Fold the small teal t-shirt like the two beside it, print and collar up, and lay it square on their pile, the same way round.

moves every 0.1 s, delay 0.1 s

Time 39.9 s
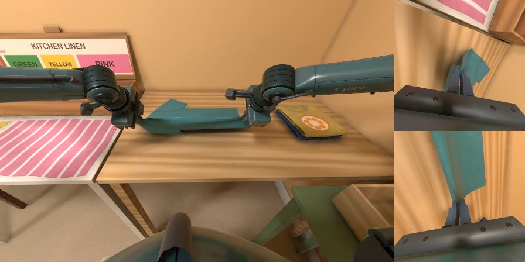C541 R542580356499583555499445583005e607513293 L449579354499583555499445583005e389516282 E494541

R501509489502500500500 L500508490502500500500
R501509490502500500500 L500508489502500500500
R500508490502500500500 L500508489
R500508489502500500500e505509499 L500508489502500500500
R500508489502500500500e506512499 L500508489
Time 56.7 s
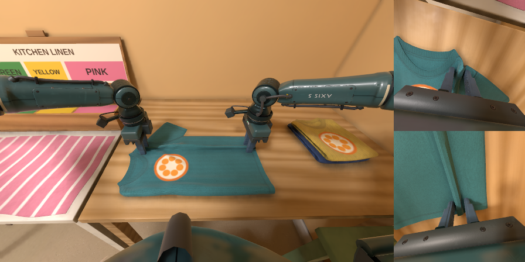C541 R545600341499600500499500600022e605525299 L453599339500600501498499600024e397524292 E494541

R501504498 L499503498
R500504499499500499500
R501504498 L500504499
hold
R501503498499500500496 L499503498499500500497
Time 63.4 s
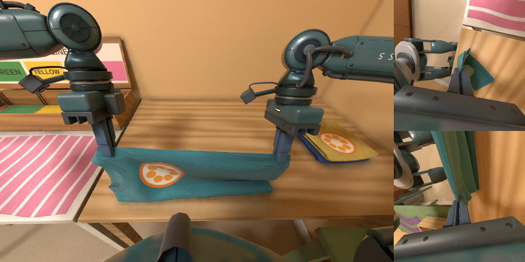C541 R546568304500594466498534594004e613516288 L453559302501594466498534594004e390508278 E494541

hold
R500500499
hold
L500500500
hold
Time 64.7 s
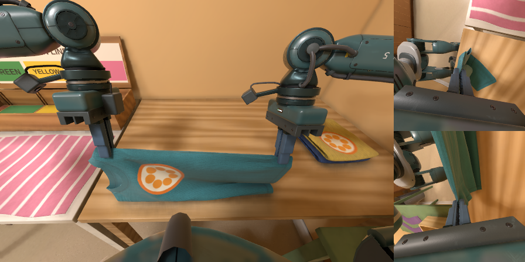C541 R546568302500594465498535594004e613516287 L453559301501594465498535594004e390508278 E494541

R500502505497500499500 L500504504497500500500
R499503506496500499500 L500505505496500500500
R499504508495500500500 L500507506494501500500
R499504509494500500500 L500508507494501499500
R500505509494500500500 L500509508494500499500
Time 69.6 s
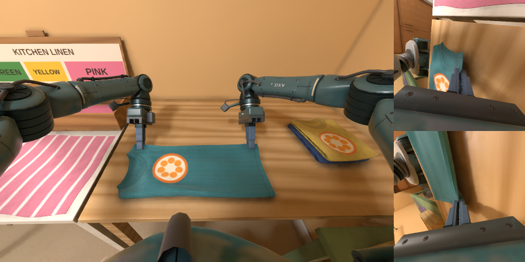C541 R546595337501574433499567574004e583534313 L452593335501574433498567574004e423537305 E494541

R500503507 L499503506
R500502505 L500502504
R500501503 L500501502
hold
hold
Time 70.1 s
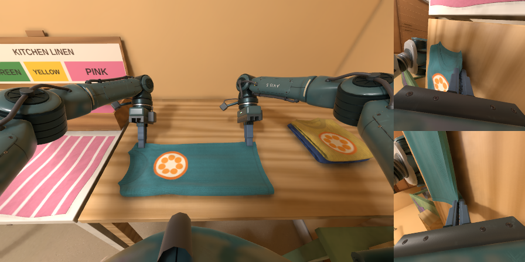C541 R546596340501574433499567574004e581535314 L453594337501574433498567574004e426538305 E494541

hold
R500500500500500501518 L500500500500500500518
hold
hold
hold
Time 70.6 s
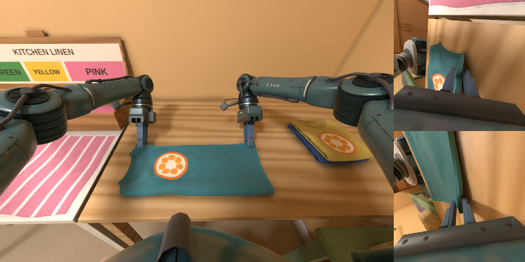C541 R546596340501574433498567574022e581535314 L452594338501574433498567574022e426538305 E494541

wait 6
R500499501501500500500 L500500501501500500500
R501499503503500500500 L499499503503500500500
R502498506506500500500 L499497506506500500500
R503496509508500500500 L499496509509500500500
R504494511511500500500e508487496 L499494511511501499500
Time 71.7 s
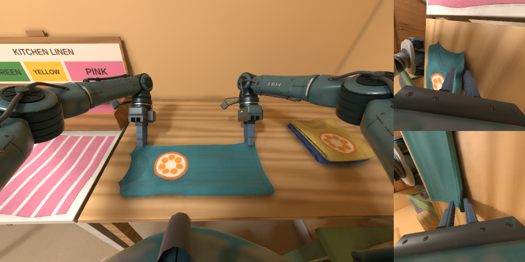C541 R546595342501578437498563578022e583533313 L452593339501578438498562578022e423536305 E494541

R504493510513500500500e513483492 L498493511513501499500
R504492509514501500500 L498491509514500500500
R504490507514501501500 L499491507514500500500
R504489506514500501500 L500490506514500500500e483480491
R504488505514500500500 L500488505513500500500
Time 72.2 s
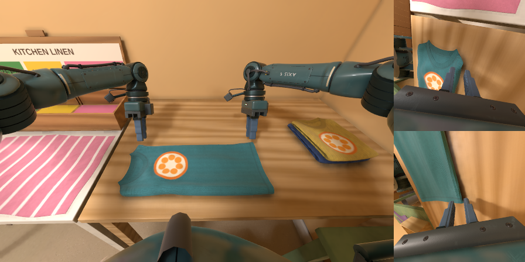C541 R548591347500591458499542591022e591525308 L451589344501591459500541591022e414526301 E494541

R503488504513500500506 L499487504513500500506
R501487503512500500500 L499487503512499500500
R500486501511500500509 L500486501510499500507
R501485498510500500500 L500485498509500500500
R501484495509500500506 L500484496509500500506
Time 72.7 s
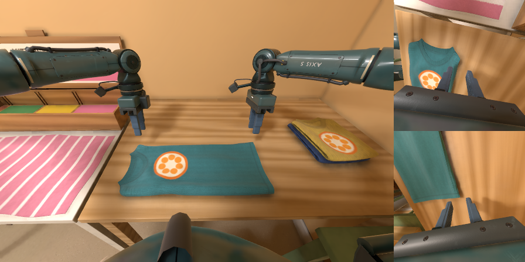C541 R549584348500598479499521598034e597520303 L451582346501598478499522598035e408520296 E494541

R501483492509500500500 L501483494510500500500
R500483491508500500505 L501484492509500500505
R500484491507500500500 L501485492507500500500e489486487
R500487492506500500505 L500487493506500500505
R500491493505500500500 L500490494505500500500
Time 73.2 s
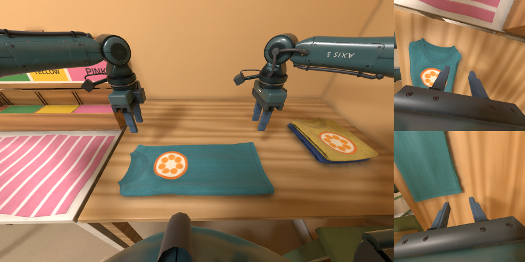C541 R549575344500600496499504600049e605515295 L451573342500600496499504600050e399512288 E494541

R500494496503500500500 L501495496
L500498498
hold
hold
R497500499500502500504 L503500498500498500504
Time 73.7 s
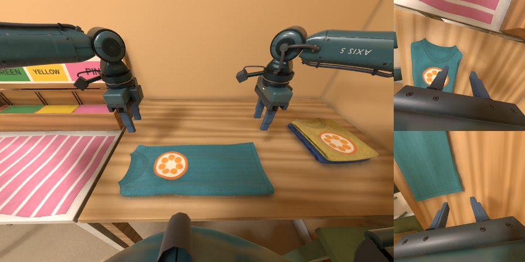C541 R549572343500600500499500600050e606515294 L451571340500600500499500600051e398511287 E494541

R494500498500504500500 L506500495501496500500
R490500498500506500500e494494503 L509500491501494500500
R487500498500508500500 L511500489500492500500
R484500498500510500500 L514500487500490499500
R482501498500512500504 L517501485501488499504
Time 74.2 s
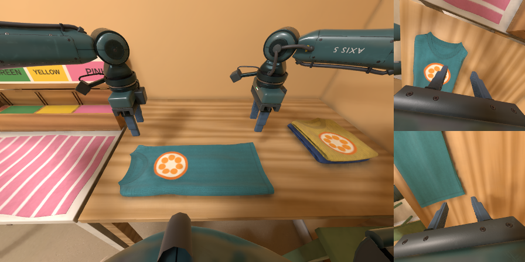C541 R544573342500600500511500599054e603513296 L457571336501600501486499599055e399509287 E494541

R479501497500514500500 L519501482501486499500
R477501496500516500500 L520501481500485499500
R476501496500517500500 L521501480500484499500e508489499
R476502496500517500500 L522501480501483499500
R478502497501517500500 L520501481501482499500
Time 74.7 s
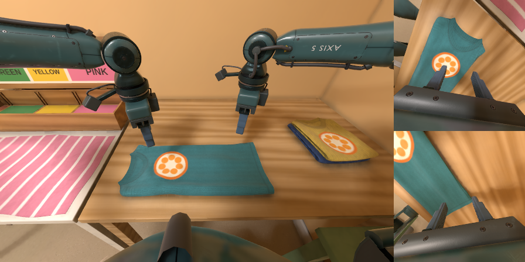C541 R531573340500600500540500592058e595510301 L468572325502600503458498591059e402504286 E494541

R478502497501517500505e483492506 L519502481500482499505
R478502497500518500500e483492506 L519503483500482499500
R479503497500518501500e484494506 L519503484501482499500
R481504497500517501500 L518503484501483499500
R482504497500517500500 L517503485501483499500
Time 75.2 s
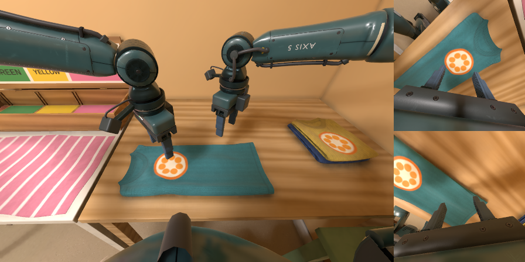C541 R520575338500600500568500574063e586507304 L478573316502600506431497572064e409499287 E494541

R482503497500517500500 L516504487501482499500
R482504497500518500500 L516504488501482499500e515489500
R484504498500518500500 L514504488500483499500e516489499
R485504498500517500500 L513504489500483499500
R486505498500517500500 L513505490501482499500
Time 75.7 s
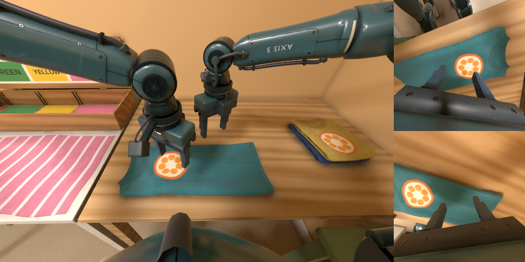C541 R511577337500600500588500547063e577505307 L486575309501600508411498545064e417494287 E494541

R487505498500517500500 L513505492501482499500
R488505498500517500500 L512505493501483499500
R488506498500517500500 L511505494501483498500
R489506499500518500500 L510505494501483499500
R490506499501517500500 L509505495501483499500e517492498
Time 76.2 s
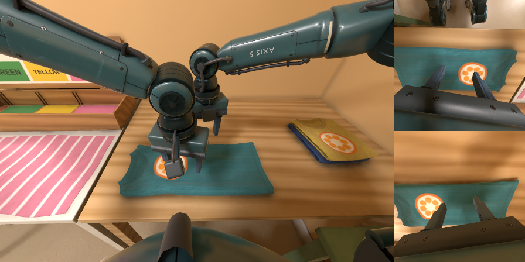C541 R504580336500600499599500516063e571504308 L492578305500599510401499514064e426490288 E494541

R491507499501513500500 L508507497500487499500e515494499
R492508499500508500500 L507509497500491499500e513498501
R493511500500504500500 L507511498
R494513500 L507513498
R495514499 L505514499500500500500
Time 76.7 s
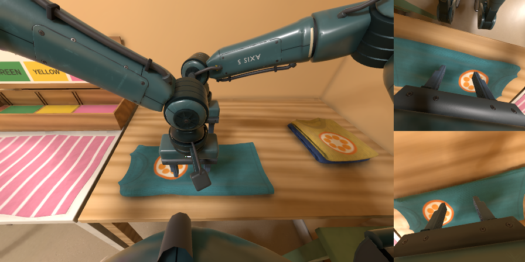C541 R500585336500600500600500502063e566505310 L496584304500599511400500499064e433490289 E494541

R496514499 L504514499
R497512500 L503512499
R498511500e496502501 L503510500
R499508500 L502508500
R499505500 L501505500
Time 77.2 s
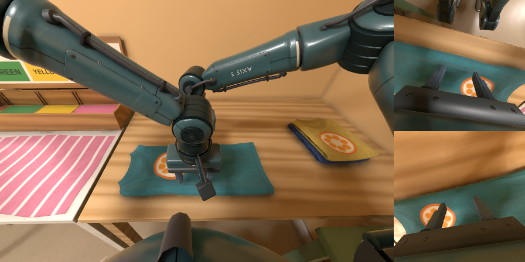C541 R498591335500600500600500502063e563507311 L498590304500599511400500499064e437492291 E494541

R499503500
L500501500
hold
L500500500
L500500500
R500505502 L500504499
R500510503 L500509498
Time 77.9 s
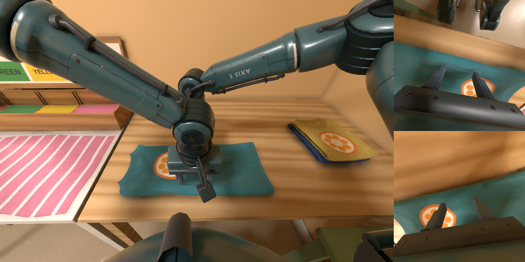C541 R498592335500600500600500502063e563508312 L498591304500599511400500499064e437493291 E494541

R500512503 L500512498
R500511503 L500512498
R500510502 L500510499
R500510501 L500509500
R500508500 L500507500
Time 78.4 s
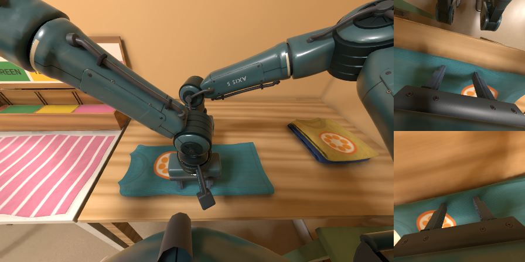C541 R498598337500600500600500502063e562511313 L498596303500599511400500499064e440495293 E494541

R500507500 L500505500
R500506499 L500504500
R500505499499500500500 L500503501
hold
R500504500
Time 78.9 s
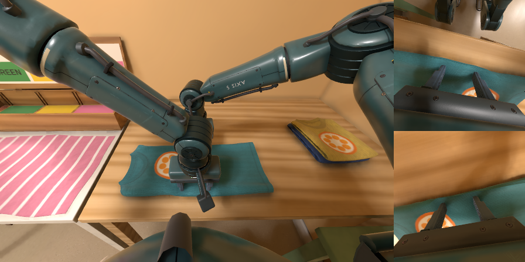C541 R498599337500600500600500502063e562512313 L498598303500599511400500499064e440496294 E494541

L500503500
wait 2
R500504499500500500491 L500503501500500500490
L500503501500500500490
R501503500 L499502500
R501503500 L499502500499500500503
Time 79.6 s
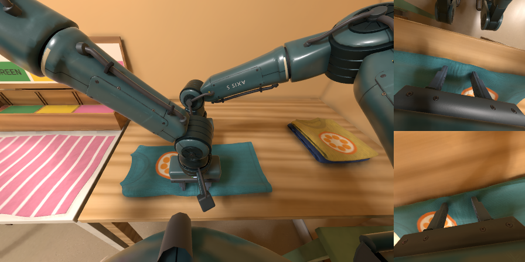C541 R498599337499600501600501502055e562512313 L498598303500599511400500499054e440496294 E494541

R501504500499500500495 L500503500499500500496
hold
hold
hold
R501503500500500499493 L499503500500500500492
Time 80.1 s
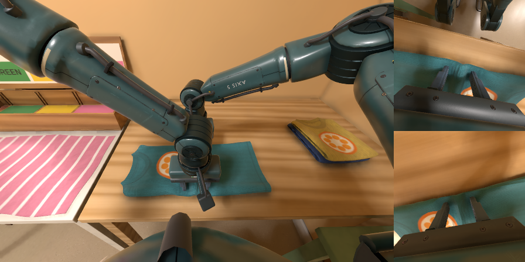C541 R498599337499600500600501502050e562512313 L498598303500599511400500499050e440496294 E494541

hold
R501504499
hold
R501504500499500500493 L500503500500500500494
hold
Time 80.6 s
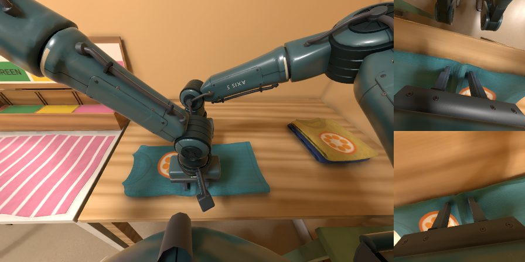C541 R498599337500600500600500502036e562512313 L498598303500599511400500499037e440496294 E494541

hold
hold
R501504500500500499494 L499503500500500500493
hold
hold
hold
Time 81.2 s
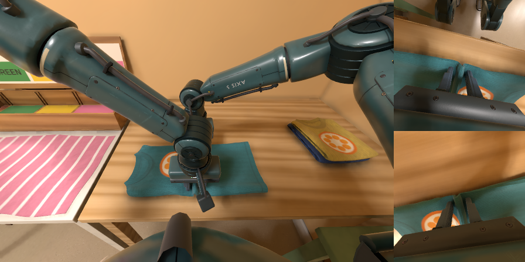C541 R498599337500600501600500502031e562512313 L498598303500599511400500499030e440496294 E494541

R501504499499500500493 L500503500499499500494
hold
L500503501500500500500
hold
R500504500499501500493 L499503500500500500493
hold
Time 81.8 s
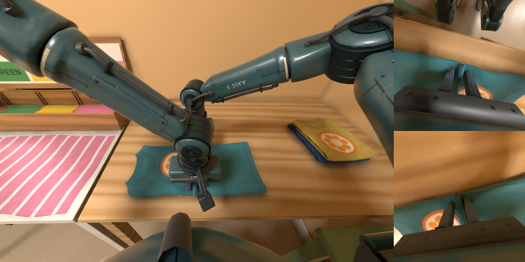C541 R498599337500600500600500502020e562512313 L498598303500599511400500499020e440496294 E494541

R501504499500500499500
hold
R501504500499500500493 L500503500500500500493
R501503500499500500500
R500504500
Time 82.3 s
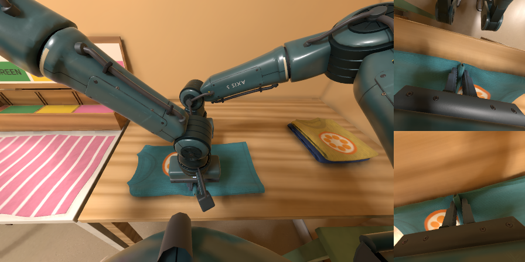C541 R498599337500600500600500502012e562512313 L498598303500599511400500499012e440496294 E494541

hold
R500504500500500500495 L499503500500500501495
hold
R501504499 L500503500499500500500
hold
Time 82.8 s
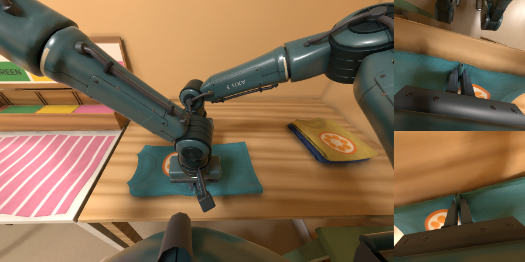C541 R498599337500600501600500502008e562512313 L498598303499599511400499499008e440496294 E494541

hold
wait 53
R501502500 L500502500
R501501500 L500500500
R501499499 L500498500
R500496499 L499495500
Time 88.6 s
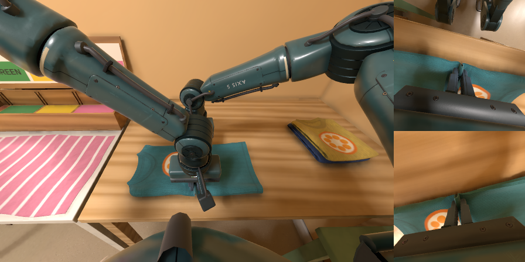C541 R498599337500600500600500502008e562512313 L498597303500599511400500499008e440496294 E494541

R500493499 L499493500
R500492500 L500491501
R500490500 L501490501
R500488500 L500488500
R500487500 L500487500
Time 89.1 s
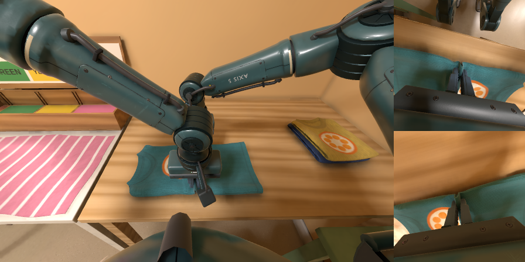C541 R498594337500600500600500502008e562510312 L498593303499599510400500499008e438494293 E494541

R500486500 L500486500
R500486500 L500486500
R500485501 L500485500
R500485501 L500485500
R500485500 L500486501e496492494
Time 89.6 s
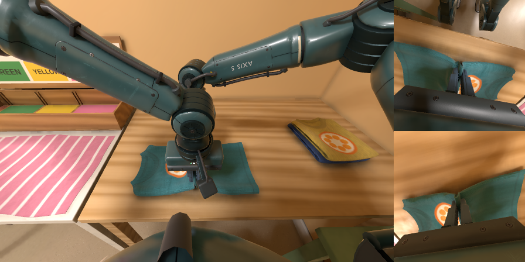C541 R498586337500600500600500502008e564506310 L498584303500599511400500499008e434491290 E494541

R500485500499500499500 L500485501
R500485500 L500485500
R500486500 L500485500
R500485500 L500485500
R500485500 L500485500
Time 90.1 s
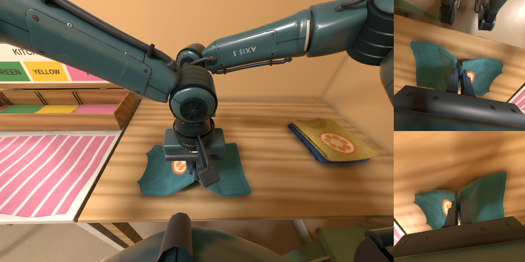C541 R498578337500600499600500502008e564503309 L498576303500599510400500499008e431488287 E494541

R500485500 L500485500
R500485500 L500485500
R500485500 L500486500
R500486500 L500485500
R500486500 L500485500
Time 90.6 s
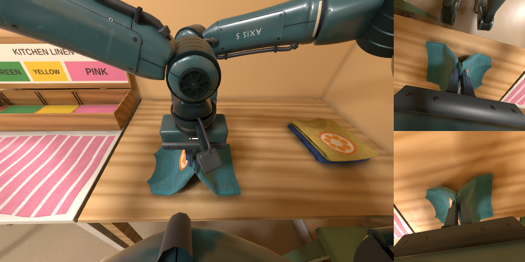C541 R498569337500600499600500502008e565500307 L498568303500599510400500499008e429486285 E494541

R500485500 L500485500
R500485500 L500485500e498494493
R500485500 L500486500
R500485500 L500485501
R500485500 L500485501
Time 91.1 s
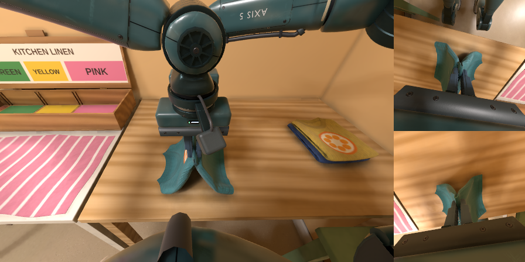C541 R498561337500600499600500501008e565497305 L498560303500599510400500499008e427484282 E494541

R500485500 L500485500
R500485500 L500485500
R500486500 L500485500
R500485500e498492495 L500485500
R500485500 L500485500
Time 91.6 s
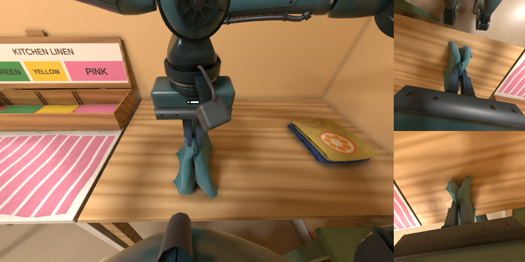C541 R498553337500600499600500502008e565494303 L498551303500599510400500499008e426482280 E494541

R500485500 L500485500
R500486500 L500486500
R500487500 L500487500
R500488500 L500488500
R500490500 L500490500e500496494
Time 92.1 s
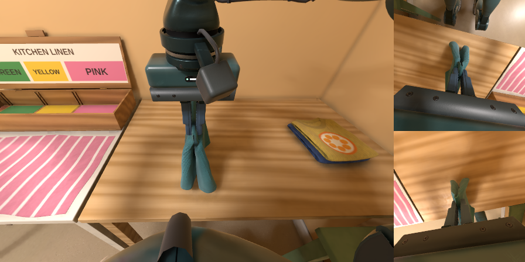C541 R498545337500600499600500502008e564492302 L498544303500599510400500499008e426481278 E494541

R500491500 L500491500
R500492500 L500492500
R500493500 L500493500
R500495500 L500494500
R500496500 L500496500
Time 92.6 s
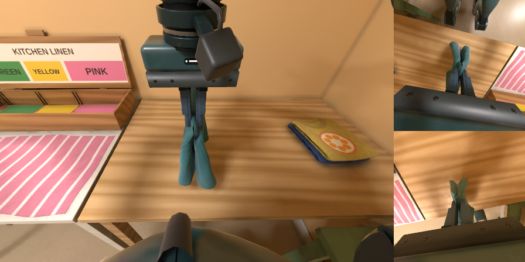C541 R498541337500600499600500501008e563491301 L498540303500599510400500499008e426480276 E494541

L500498501
R500499500
hold
hold
hold
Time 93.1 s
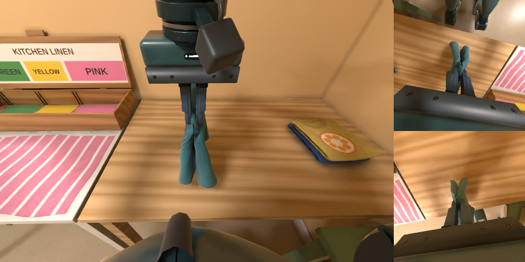C541 R498541337500600499600500501008e563491301 L498539303500599510400500499008e426480276 E494541

hold
hold
hold
hold
hold
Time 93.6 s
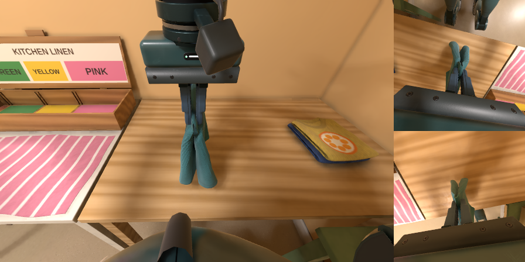C541 R498541337500600499600500501008e563491301 L498539303500599510400500499008e426480276 E494541

hold
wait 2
R500498500 L500498500
R500492500e499491500 L500492500e499491499
R500483500e499482500 L500483499e499482499
R500477500e499477500 L500477499e499478499
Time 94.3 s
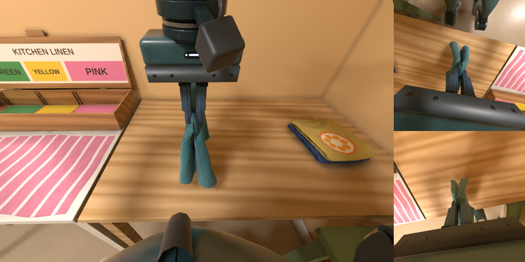C541 R498540337500600499600500501008e563489300 L498539303500599510400500499008e426478276 E494541

R500476500e499478499 L500476500e499479499
R500477500e499479500 L500477501e499480499
R500480500e500480500 L500480500e499480500
R500488500e501483502 L500487500e499482501
R500496500 L500496500
